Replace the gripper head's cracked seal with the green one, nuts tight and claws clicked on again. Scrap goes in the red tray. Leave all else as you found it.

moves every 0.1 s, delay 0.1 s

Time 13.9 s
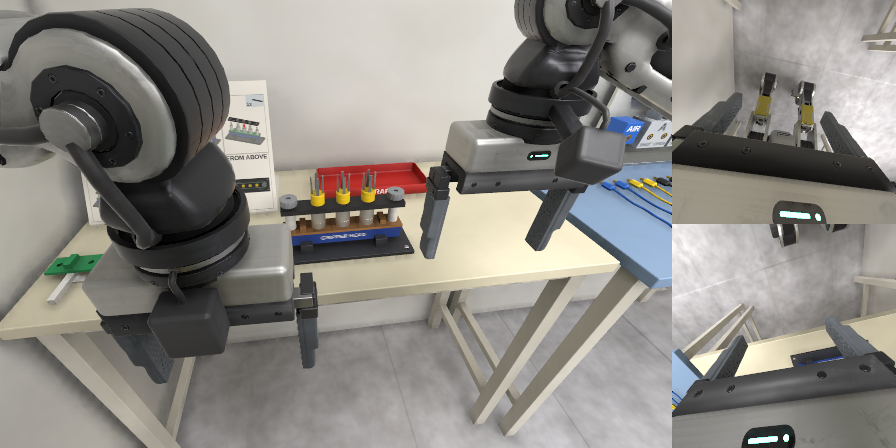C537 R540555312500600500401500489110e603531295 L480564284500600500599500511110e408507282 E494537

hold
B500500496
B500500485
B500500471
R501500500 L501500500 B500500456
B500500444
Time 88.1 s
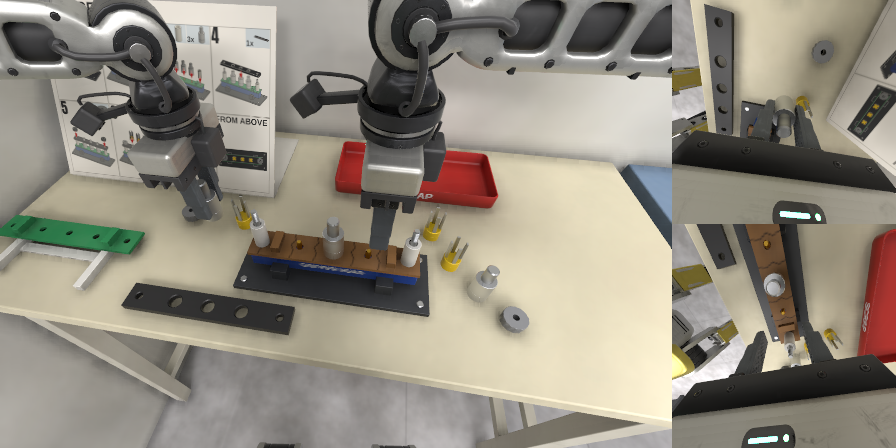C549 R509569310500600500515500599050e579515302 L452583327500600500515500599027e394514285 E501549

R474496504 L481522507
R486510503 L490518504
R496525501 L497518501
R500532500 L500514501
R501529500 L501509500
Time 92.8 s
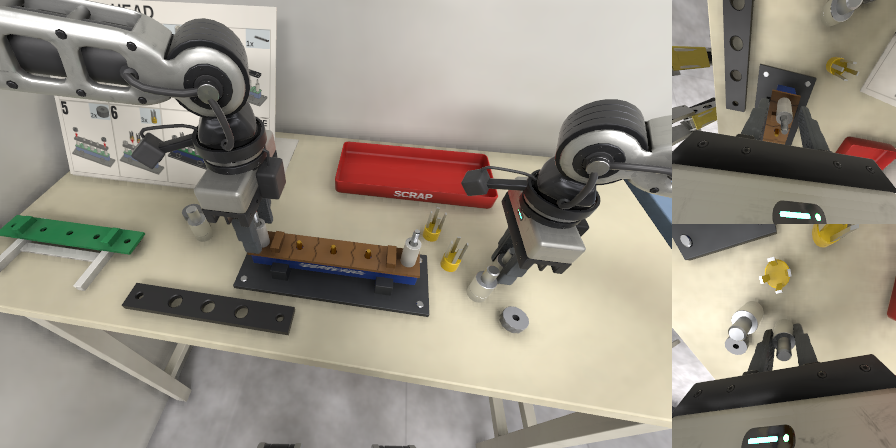C549 R562596310500600500515500599027e621532270 L475582315500600500515500599042e408509294 E501549

hold
R500500500500500500515 L500500500500500500460
L500500500500500500460
L500500500500500500467
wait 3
R500494500e500493501 L500490500
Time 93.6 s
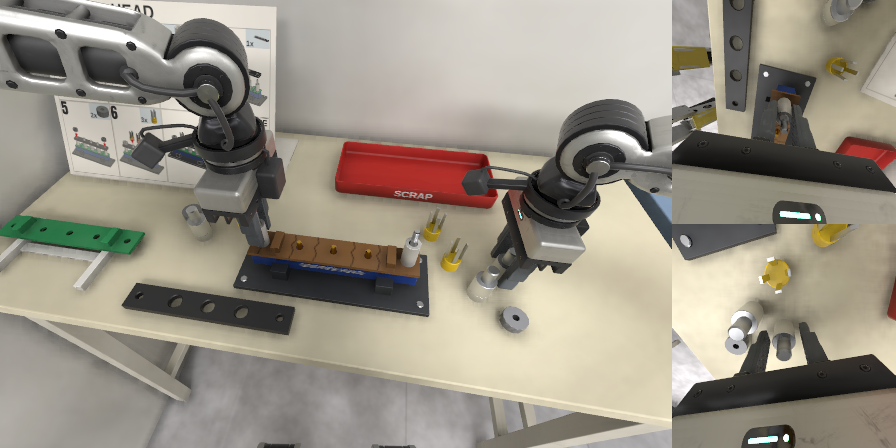C549 R562596310500600500515500599042e621532270 L475582315500600500515500599019e408509294 E501549

R500487500e500492500 L500478500e499488495
R500479500 L500467500e498483493
R500476500 L501462500e499482493
R500476500 L500463500e500485493
R500480500 L500469500e500487494
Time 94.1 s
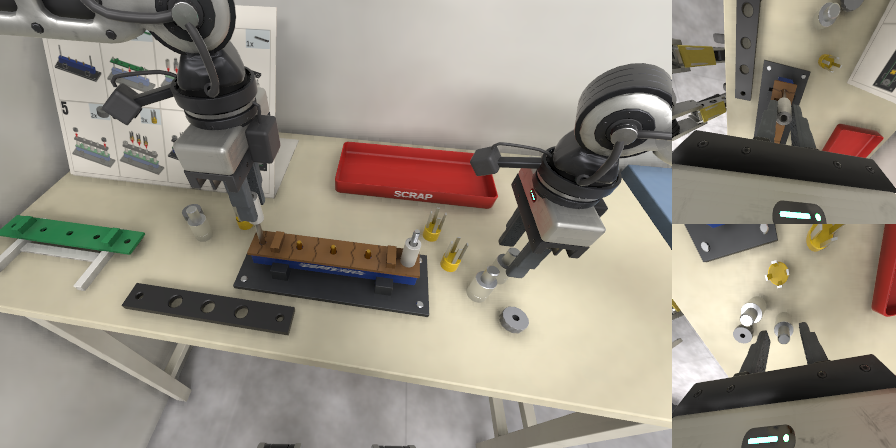C549 R562585310500600500515500599042e621528269 L475564315500600501515499599019e407502291 E501549

R500488500 L500482500
hold
L500500500
hold
R499500500 L498501501
R493495499 L488506502
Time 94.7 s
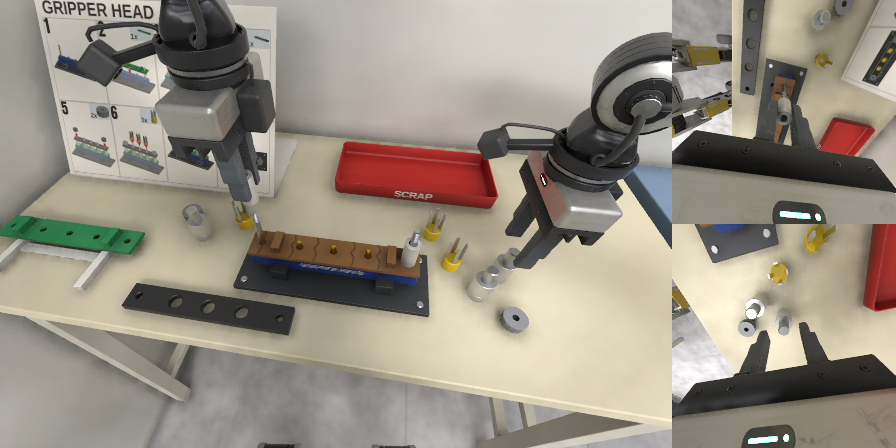C549 R562583310500600500515500599042e621527269 L475561315500600500515500599019e407500290 E501549

R484489499 L477515503
R471486498 L470529504
R462488498 L468542505
R456489497 L470548504
R454489497 L472546504e485521493
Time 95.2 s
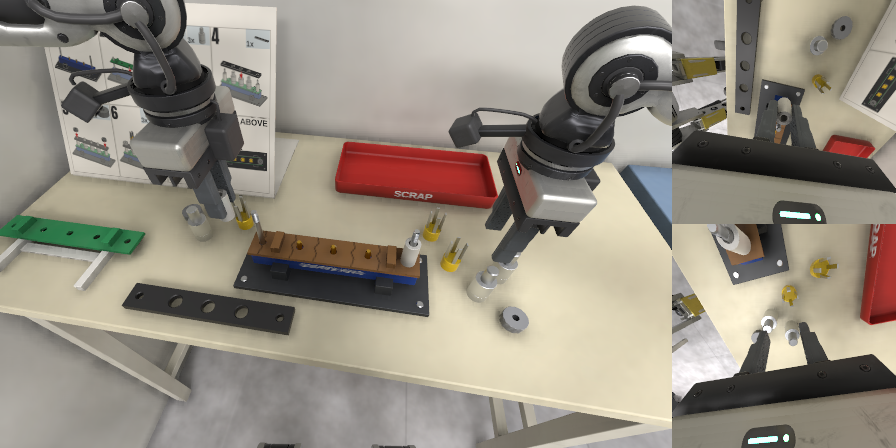C549 R548577309500600500515500599042e612524281 L462575317500600500515500599019e396510286 E501549

R455489497 L477538503e488515493
R459490497 L483529502
R468492498 L492523501
R477496499 L498519501
R488506499e488498507 L500514501
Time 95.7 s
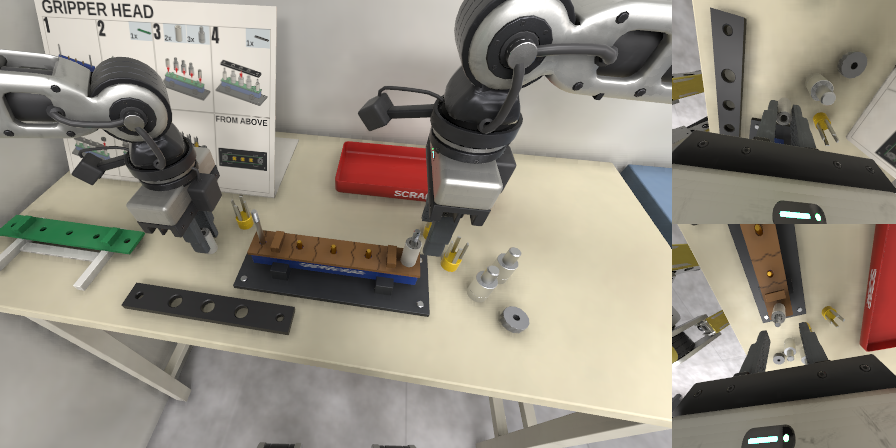C549 R527572308500600500515500599042e597520294 L453593318500600500515500599019e393517284 E501549

R495516500 L500509500
R500520500
R501519500
R500513500
R500509500
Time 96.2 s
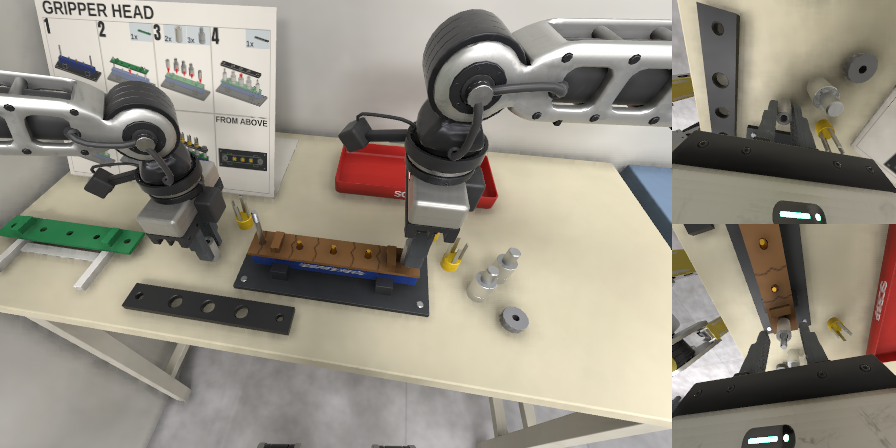C549 R525580308500600500515500599042e596524295 L453596319500600500515500599019e393518285 E501549

R500505500
hold
hold
L500501500
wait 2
R500500500500500500460 L500501500500500500515
R500500500500500500460
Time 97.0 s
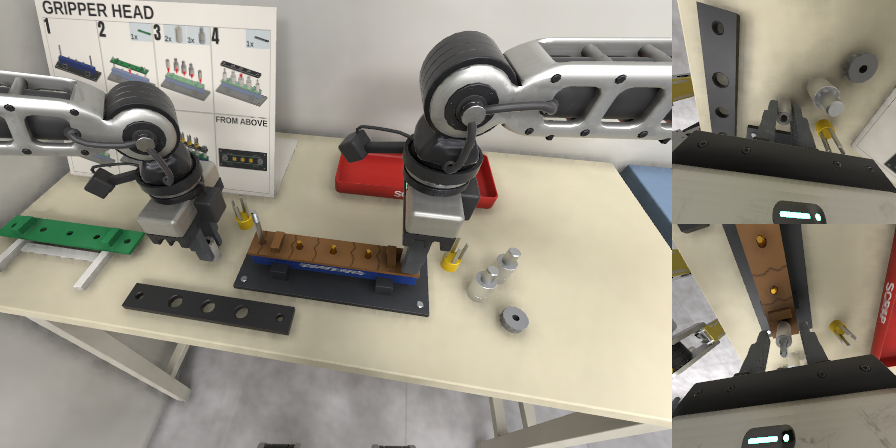C549 R525582308500600500515500599041e596525295 L453596319500600500515500599021e393518285 E501549

R500500500500500500473
hold
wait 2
R500490500 L500496500
R500478500 L500493500
R500467500 L500489500
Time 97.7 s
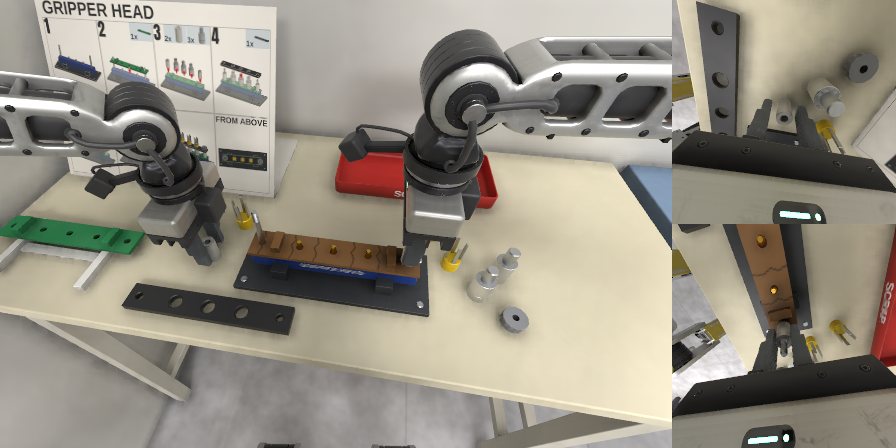C549 R525579308500600500515500599019e596522295 L453595319500600500515500599034e393517284 E501549

R500462500 L500487499
R500463500 L500487500
R500469499 L500490500
R500482500 L500494500
R500494500
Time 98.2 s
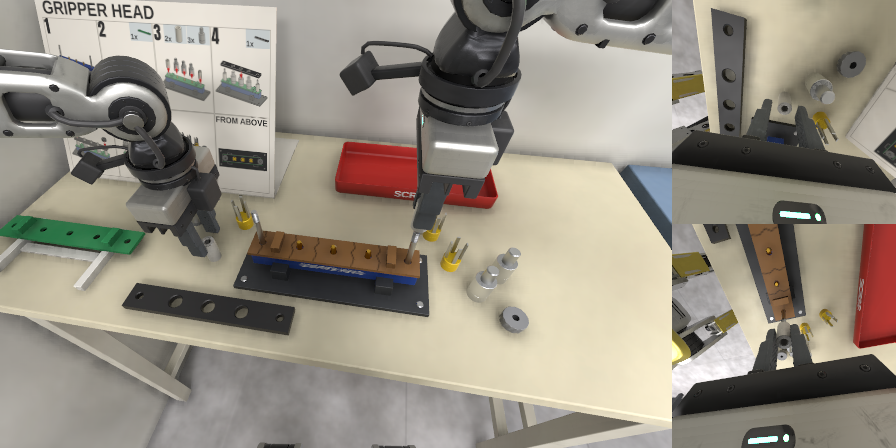C549 R525561308500600500515500599019e596515294 L453589318500600500515500599034e392515283 E501549

hold
hold
R510505505 L499488501500500500530
R520510511 L496476501
R530518516 L484472502
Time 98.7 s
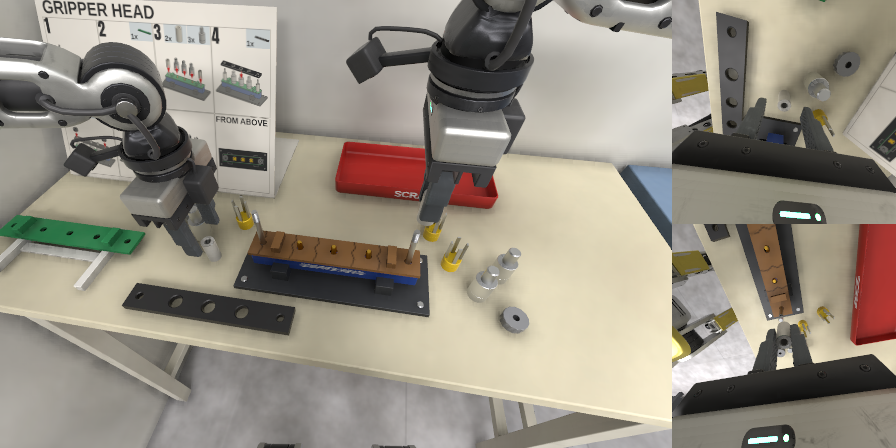C549 R531564311500600500515500599019e599517292 L452582319500600501515499599064e391514282 E501549

R536525520e524512483 L470476504
R539530522e525515481 L456486507e479502473
R540532522e522517482 L448497507e479506471
R534535518 L444504508
R526537514 L443507508
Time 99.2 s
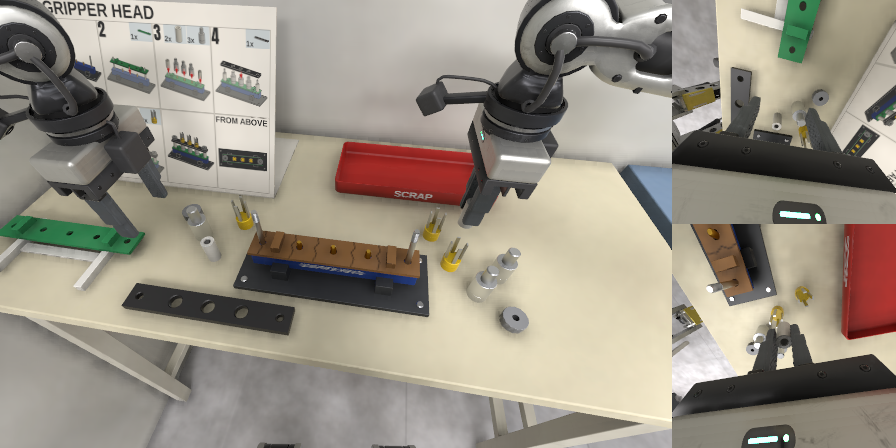C549 R550581321500600500515500599019e611525283 L426578322500600500515499599064e381516268 E501549

R516533509 L443508508
R509526505 L444508508
R503514502 L447508507
R501505500 L452507506
L461505506
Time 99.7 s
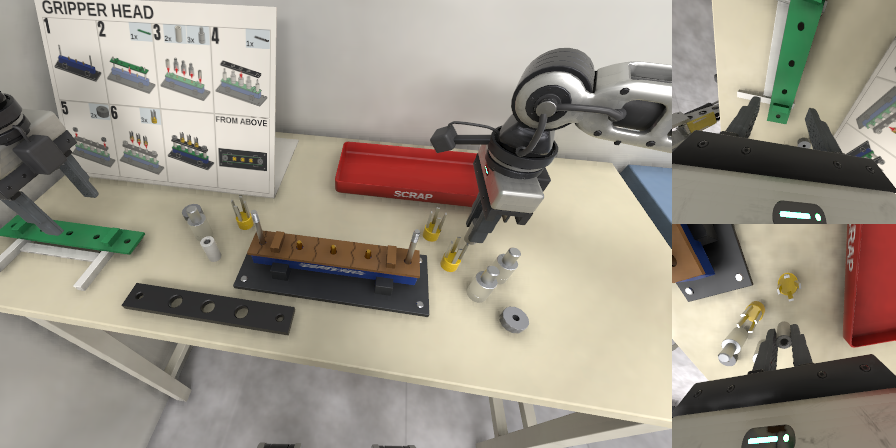C549 R554590323500600500515500599019e613530281 L401582326500600500515500599064e376522258 E501549

L472504504
L485502502
L495500501
hold
hold
hold
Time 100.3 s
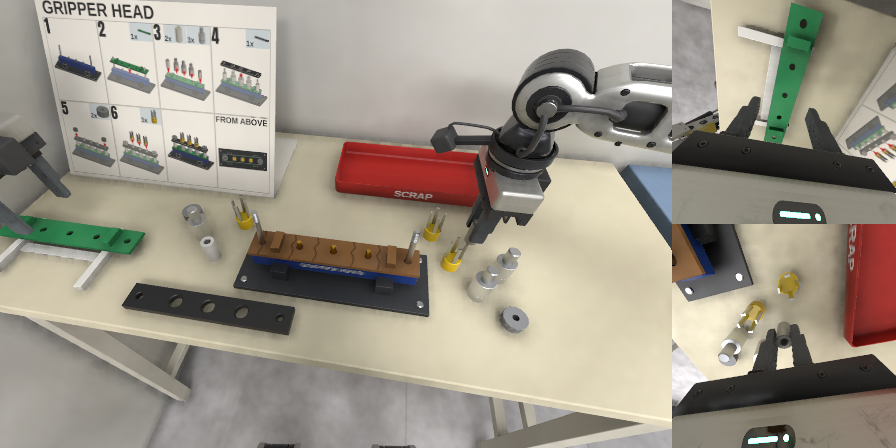C549 R554590323500600500515500599019e613530281 L393583327500600500515500599064e375523257 E501549

hold
R500508501 L501513501e501498502
R499515501 L501526501
R499515500 L500530501
R500510500 L500528500
L500521500
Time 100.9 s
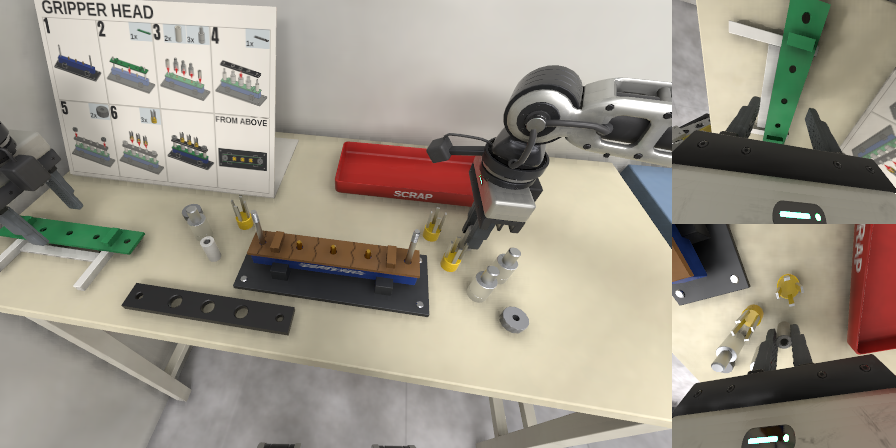C549 R553596323500600500515500599019e612532282 L393594327500600500515500599064e376524259 E501549

L500514500
L500507500
hold
hold
hold
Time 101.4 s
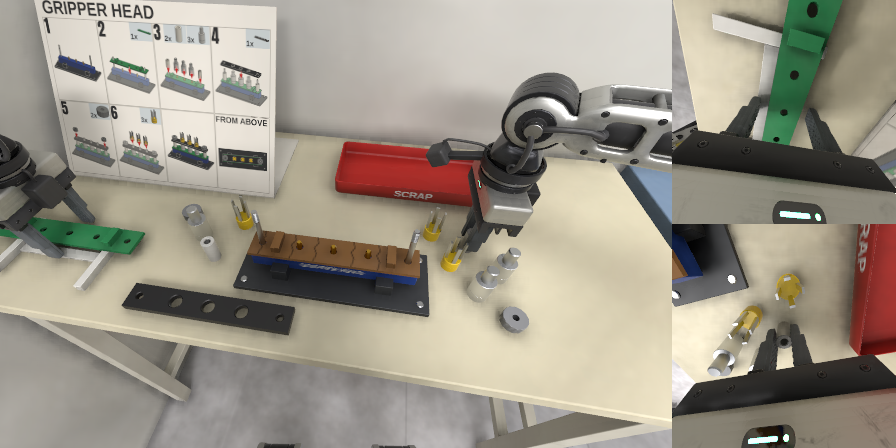C549 R553596323500600500515500599019e612532282 L393598327500600500515500599064e376525259 E501549

R500500500500500500515
hold
hold
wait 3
R500487500500500500530
R499473500
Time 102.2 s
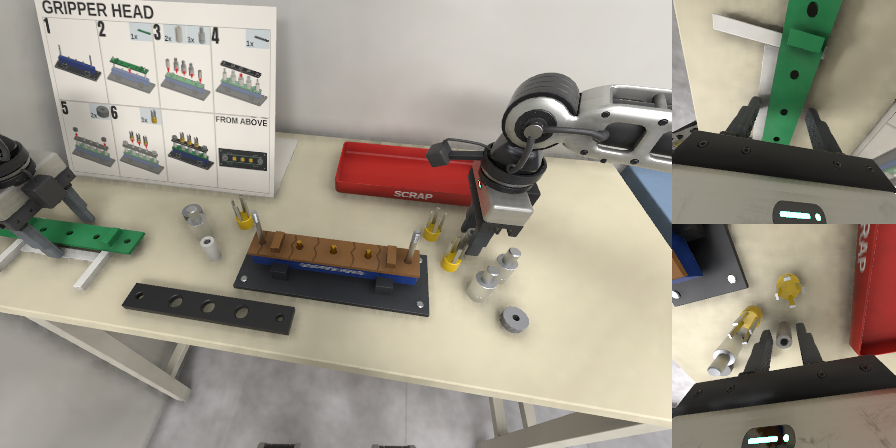C549 R553594323500600500515500599039e612532282 L393598327500600500515500599064e376525259 E501549

R496465499
R490464497
R475462495e487481513
R460462492e476480522
R450465489e468480526
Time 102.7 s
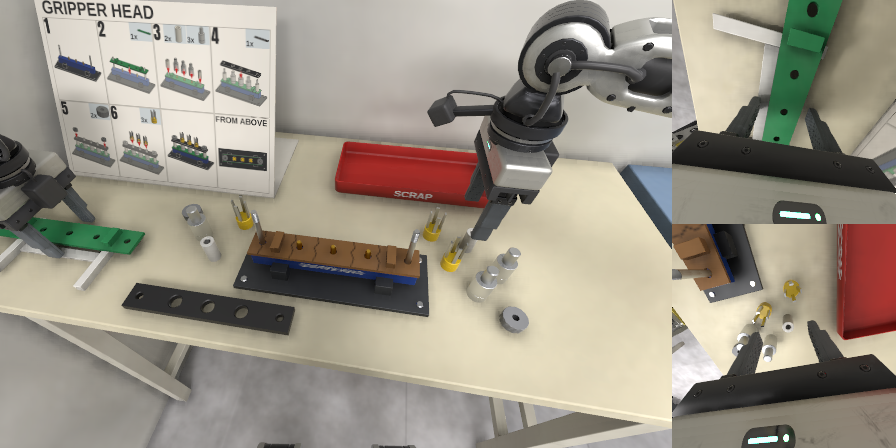C549 R546576322500600500515500599064e607523287 L393598327500600500515500599064e376525259 E501549

R446471488e462482527
R443485488e457487527
R441500488
R443510488
R449514489
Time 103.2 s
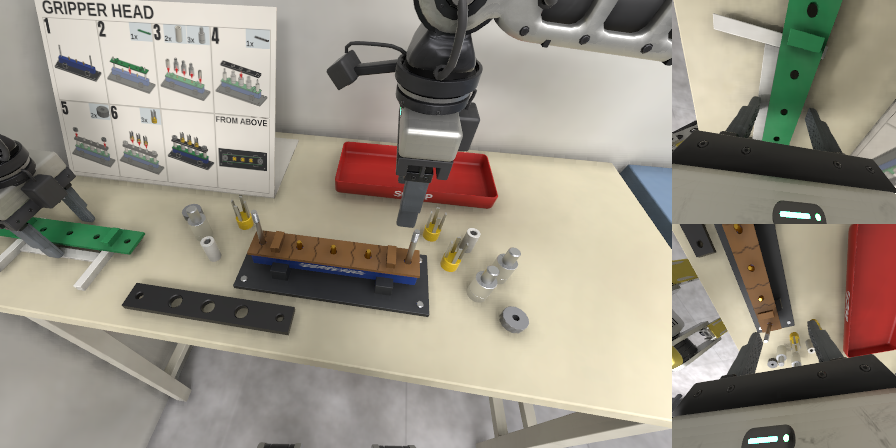C549 R513568315500600500515500599064e584518300 L393598327500600500515500599064e376525259 E501549

R459513491
R470512493
R485518497
R495526499
R500530500
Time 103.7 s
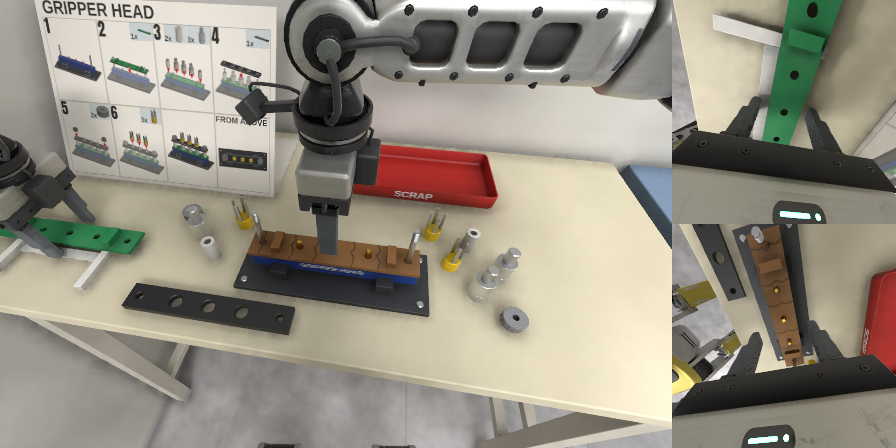C549 R500578312500600500516500599064e572522305 L393598327500600500515500599064e376525259 E501549

R500527500
R500521500
R500514500
R501507500
hold
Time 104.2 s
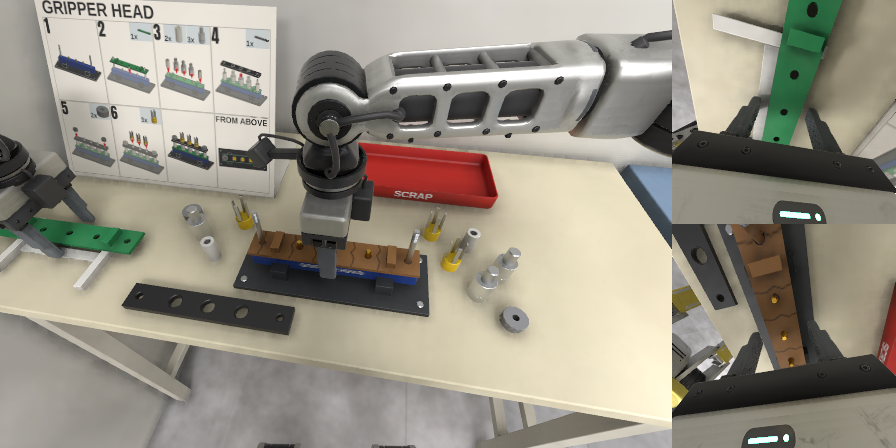C549 R500588311500600500515500599064e572527305 L393598327500600500515500599064e376525259 E501549

hold
hold
R500500500500500500460 L500500500500500500460
R500500500500500500460 L500500500500500500460
R500500500500500500460 L500500500500500500460
R500500500500500500460 L500500500499500500490
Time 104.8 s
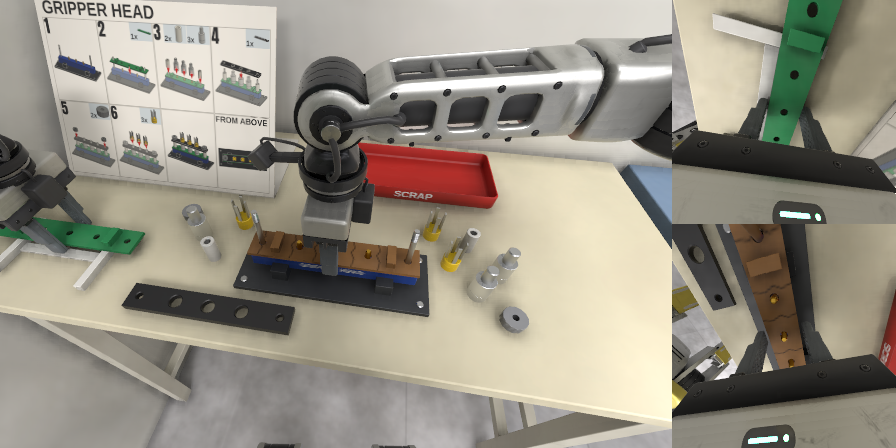C549 R500588312500600500515500599041e572527305 L393598327500600500515500599041e376525259 E501549

L500500500500500500490
L500500500500500500490
hold
hold
R500489500 L500493500
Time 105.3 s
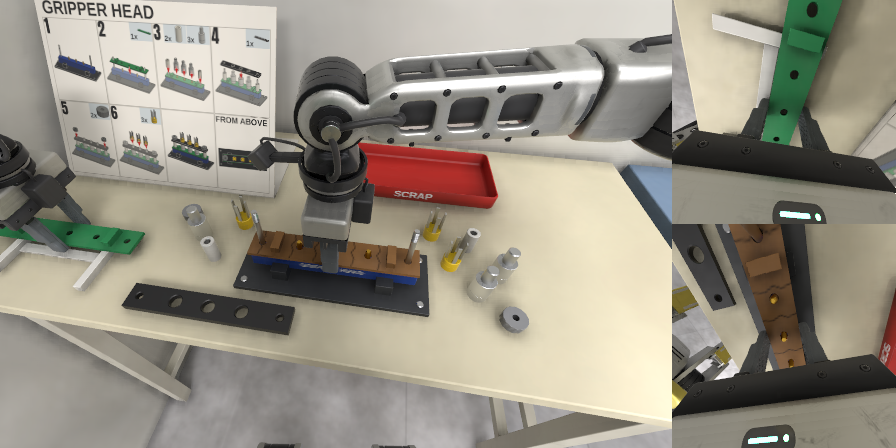C549 R500588311500600500515500599042e572527305 L393598327500600500515500599041e376525259 E501549

R500477500 L500484500
R500465500 L500476500
R500459500 L500473500
R500460500 L500473500
R500467500 L500477500
